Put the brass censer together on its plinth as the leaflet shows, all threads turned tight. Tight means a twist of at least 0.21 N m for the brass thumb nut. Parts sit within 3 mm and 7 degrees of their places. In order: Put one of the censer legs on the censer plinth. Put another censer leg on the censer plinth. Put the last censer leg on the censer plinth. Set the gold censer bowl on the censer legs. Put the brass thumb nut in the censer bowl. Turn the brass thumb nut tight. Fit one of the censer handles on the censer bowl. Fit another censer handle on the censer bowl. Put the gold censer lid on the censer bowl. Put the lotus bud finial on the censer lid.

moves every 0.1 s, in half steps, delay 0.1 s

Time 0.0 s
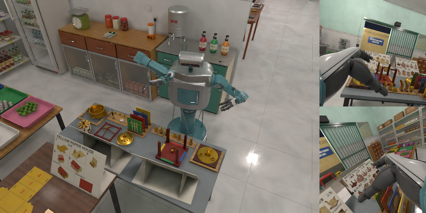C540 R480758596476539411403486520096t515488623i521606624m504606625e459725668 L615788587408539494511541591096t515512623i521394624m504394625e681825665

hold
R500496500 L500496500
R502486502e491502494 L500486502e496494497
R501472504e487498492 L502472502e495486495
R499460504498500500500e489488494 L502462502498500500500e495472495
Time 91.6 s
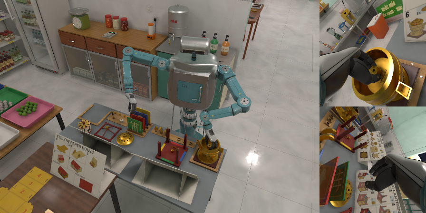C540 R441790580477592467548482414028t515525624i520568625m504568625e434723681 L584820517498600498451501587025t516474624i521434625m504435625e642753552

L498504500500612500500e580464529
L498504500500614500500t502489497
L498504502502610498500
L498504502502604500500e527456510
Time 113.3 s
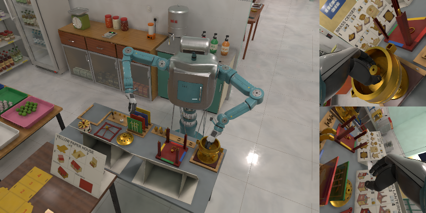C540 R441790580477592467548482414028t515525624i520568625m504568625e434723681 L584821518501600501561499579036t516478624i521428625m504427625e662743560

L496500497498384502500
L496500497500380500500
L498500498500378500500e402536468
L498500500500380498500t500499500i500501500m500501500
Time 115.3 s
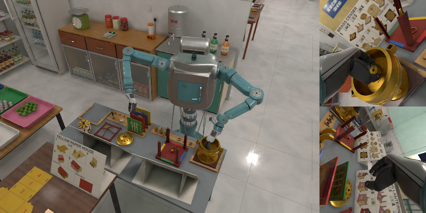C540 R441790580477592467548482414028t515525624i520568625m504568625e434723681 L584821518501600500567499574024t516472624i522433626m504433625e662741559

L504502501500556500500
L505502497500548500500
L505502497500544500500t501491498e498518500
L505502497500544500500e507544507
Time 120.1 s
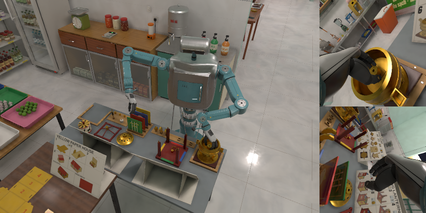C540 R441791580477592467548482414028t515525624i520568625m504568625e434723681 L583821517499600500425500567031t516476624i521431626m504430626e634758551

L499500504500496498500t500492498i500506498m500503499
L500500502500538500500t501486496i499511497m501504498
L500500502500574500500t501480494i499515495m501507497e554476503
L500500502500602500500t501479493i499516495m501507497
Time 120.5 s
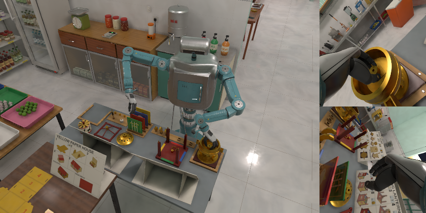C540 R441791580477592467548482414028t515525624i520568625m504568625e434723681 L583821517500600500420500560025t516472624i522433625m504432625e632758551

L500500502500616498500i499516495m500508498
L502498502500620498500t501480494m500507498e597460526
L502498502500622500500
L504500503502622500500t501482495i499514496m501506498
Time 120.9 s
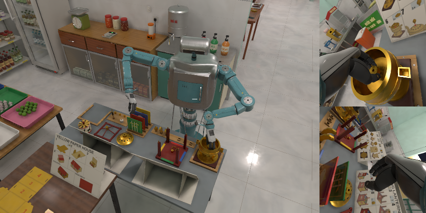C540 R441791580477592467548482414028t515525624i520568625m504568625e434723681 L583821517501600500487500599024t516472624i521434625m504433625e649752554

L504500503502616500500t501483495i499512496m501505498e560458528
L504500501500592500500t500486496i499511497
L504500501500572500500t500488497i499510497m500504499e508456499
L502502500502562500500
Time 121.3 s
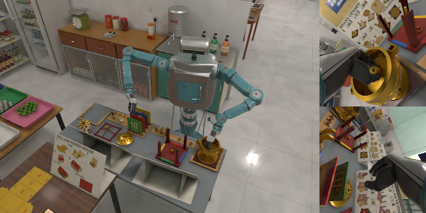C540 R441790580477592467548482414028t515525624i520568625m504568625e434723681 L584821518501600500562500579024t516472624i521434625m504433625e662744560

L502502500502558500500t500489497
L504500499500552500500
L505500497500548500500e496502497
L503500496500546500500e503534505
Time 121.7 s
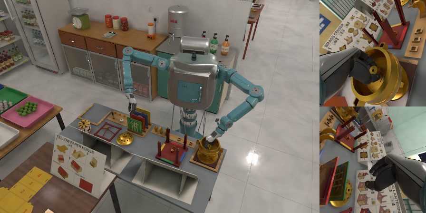C540 R441791580477592467548482414028t515525624i520568625m504568625e434723681 L584821518500600500589500546024t515472624i521434625m503432625e660735557

L503500496500546500500t500487496e503548507
L503500496500548500500e495550503
L503502496500568498500e478560496
L503502494500590498500t499486496i500512497m501505498
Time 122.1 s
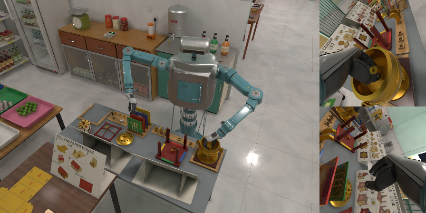C540 R441791580477592467548482414028t515525624i520568625m504568625e434723681 L584821518500600500599500514024t516472624i521433625m504433625e660743558

L503502494500606500500t499485496
L503502494500616500500i499513496
L501502496500622498500t499485496
L499502496501622496500t499486496i499512496
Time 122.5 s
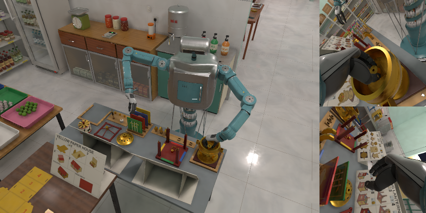C540 R441790580477592467548482414028t515525624i520568625m504568625e434723681 L585821517499600499583500444024t517472624i522433625m504433625e645752553

L499500496501612496500t499493499i500506499m500502500e366496478
L499500496501598496500t500499500i501500500m500499500
L498500498500568498500t500501500i500499500
L498500498500532498500t500502500i500499500m500498500
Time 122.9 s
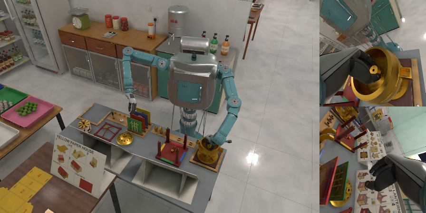C540 R441790580477592467548482414028t515525624i520568625m504568625e434723681 L584821517499600500518500402025t517472624i522433626m504432625e620752548

L502502500498488498500t499502500i500498500m500498500
L502502500498446498500t499503500i500497500m500496500
L504502501500412500500m500497500e592500505
L502500500500392500500
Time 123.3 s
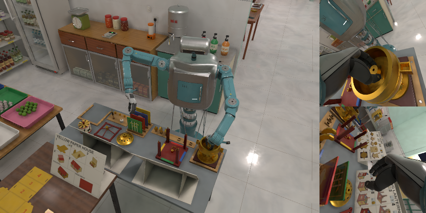C540 R441791580477592467548482414028t515525624i520568625m504568625e434723681 L584821516500600499521499402031t517475624i522430626m504430625e620753548

L504500503500382500500t500502500i499498500
L501498504500378502500t499502500i499499500e634492538
L501498504500382502500
L499498504499390504500t499502500e593474537
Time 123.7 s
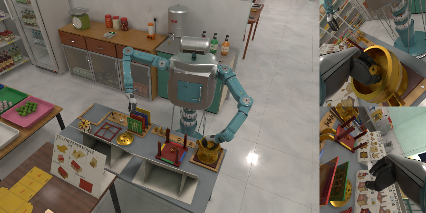C540 R441791580477592467548482414028t515525624i520568625m504568625e434723681 L585821517502600499586498449035t516477624i522427626m504428625e646752553

L498498502499402504500e563458524
L498498502499422504500e537446512
L498498502500440502500
L500500502500448502500
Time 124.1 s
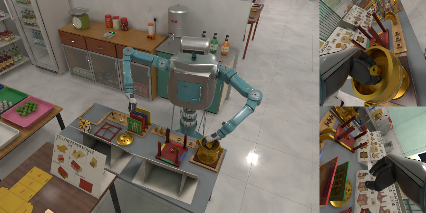C540 R441790580477592467548482414028t515525624i520568625m504568625e434723681 L584821517501600500599499517037t515479624i521427626m504428625e660744558

L500500502500450502500
L500500502500448500500
L498500502500444500500
L498500500500440502500
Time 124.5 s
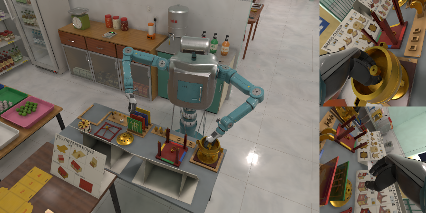C540 R441791580477592467548482414028t515525624i520568625m504568625e434723681 L584821518501600500586499551037t515479624i521427626m504428625e662739559

L498498498500440502500e498524502
L498500498500428500500
L496500497498406500500
L496500497498386502500e440538472
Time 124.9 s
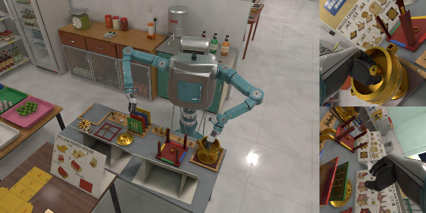C540 R441791580477592467548482414028t515525624i520568625m504568625e434723681 L584821518501600501554499584037t515479624i521427626m504428625e661745559

L496498497498378502500
L496498497498378500500
L498502500500378500500e399540474
L500502500500384500500t500496500i500506500m500505500
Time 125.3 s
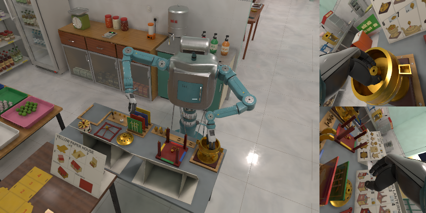C540 R441790580477592467548482414028t515525624i520568625m504568625e434723681 L583821517499600500473500596037t515479624i521427626m504428625e647753554

L500502500502398498500
L500502502502426498500t500496500m500505500e438518494
L500502502500462498500t500497500
Lt500497500i500505499
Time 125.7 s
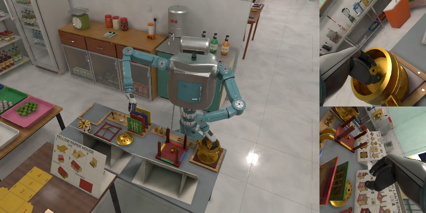C540 R441791580477592467548482414028t515525624i520568625m504568625e434723681 L584821517500600500416500555029t516476624i521432626m504432625e631759551

Lt500490497i499509497m500504498
Lt501484495i499513496m500506497
Lt501487496i499511497m500505498
Lt501486497i499512497m500506499
L498498502502504500500
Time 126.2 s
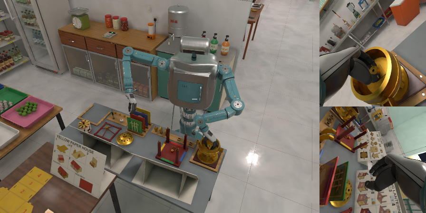C540 R441791580477592467548482414028t515525624i520568625m504568625e434723681 L584821517500600499414501550024t516473623i521434625m504433625e629759551

L498498502502522500500
L497498504502548502500t500489497i500511497
L497498506502572502500t500492498i500508498m501504499
L497498504502590500500t499495499i500507499m501503499e572472508
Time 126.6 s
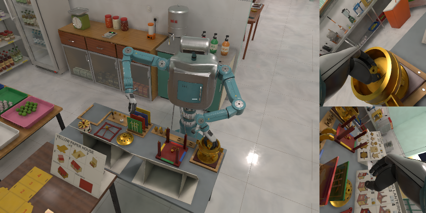C540 R441791580477592467548482414028t515525624i520568625m504568625e434723681 L584821517500600500423500564024t516472624i521434626m503433626e633758551

L497500504500600500500t499497499i499505499m501502499
L499500504500602502500t499499500m500502499
L501498506500602502500t499499500i500503499e581466527
L501500504500600500500t500499500
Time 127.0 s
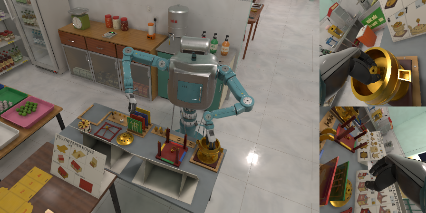C540 R441791580477592467548482414028t515525624i520568625m504568625e434723681 L583821517500600500480500598026t515474624i521434626m504432625e648753554

L501500504502600500500
L503500505502600500500
L504500503500588502500t500497499i500504499e530462513
L502502502500574502500
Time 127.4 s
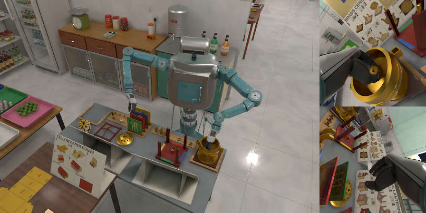C540 R441791580477592467548482414028t515525624i520568625m504568625e434723681 L584821518501600501550499586027t515474624i521433626m504432625e661746559

L502502502502566500500t500496499i499505499e492452489
L502500500502558500500t500495499i499506499m500503499
L504500499500550500500t501493499i499507499m500504499
L504500499500548500500t501494499i500506498e498512500
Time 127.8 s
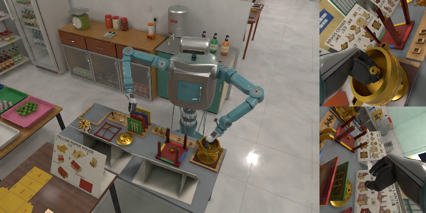C540 R441791580477592467548482414028t515525624i520568625m504568625e434723681 L584821518500600501585500552026t515474624i521434626m504432625e661737558

L502500498500548500500t500494499e501542504
L502500498500558500500t498496499i500506498m501502499e497560506
L504500499500574500500t497498499i500504499
L504500499500586500500t496497499i500505499
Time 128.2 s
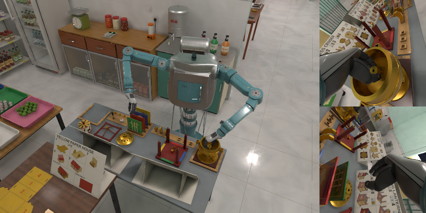C540 R441790580477592467548482414028t515525624i520568625m504568625e434723681 L584821517500600501598500518025t518474624i521433625m504434625e660743558

L503500496500594500500t497496499i500506499
L503500496500600500500t497492498i500508498m500503499
L502502498500602500500t498491498i499509498
L500502500500592500500t498493499
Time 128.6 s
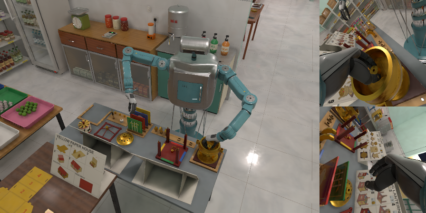C540 R441791580477592467548482414028t515525624i520568625m504568625e434723681 L584821517500600500589501454026t516474624i521433626m504433625e647751553

L500500500500574500500t498492499
L500500498500552498500t497486496i500512496m500504499
L499500496498526498500t497474490i500519493m501508497
Lt497468487i499523491m501511496
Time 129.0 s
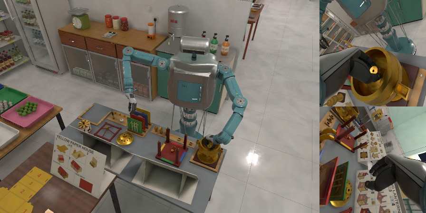C540 R441790580477592467548482414028t515525624i520568625m504568625e434723681 L585821517499600501552502415024t519473624i521435625m504434625e631753549

hold
L496500497498506500500t496469487i499524491m501513496
L496500497498518500500
L496500497498528500500t495469487
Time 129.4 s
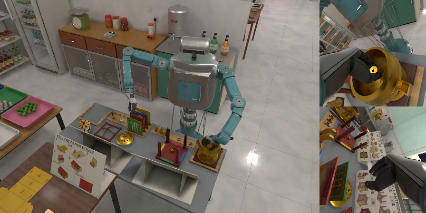C540 R441790580477592467548482414028t515525624i520568625m504568625e434723681 L585821517500600501548501412021t520471624i521436625m504434625e629753549

L496500497498532500500i497521491
L496502497498534500500
L496502497498534500500
L497500495498536500500t493468486i496521492m501512495
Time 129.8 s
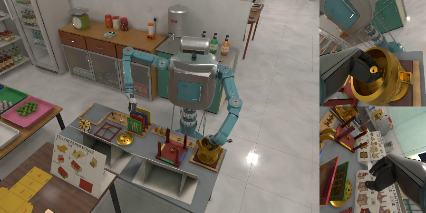C540 R441790580477592467548482414028t515525624i520568625m504568625e434723681 L585821517499600501529501404021t521471624i524437625m504435625e623753548

L497500495498536500500
L496500497498530500500
L494500497498518500500t490469487i498523491
hold
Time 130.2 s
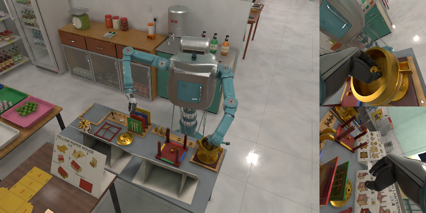C540 R441790580477592467548482414028t515525624i520568625m504568625e434723681 L585821517499600501507501400020t523470623i521436625m504435625e616753548

hold
L498500500500500500500t488470487
L498500500
hold
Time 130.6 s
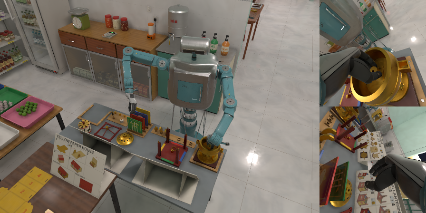C540 R441790580477592467548482414028t515525624i520568625m504568625e434723681 L585821517500600502505502400019t521470623i522438625m504435625e615753548

Lt490470487i499519492m501513495
Lt492471488i499518493
L490500498t495486496i499508497m501506498
L488500498496504499500t500501500i499499500m500501500
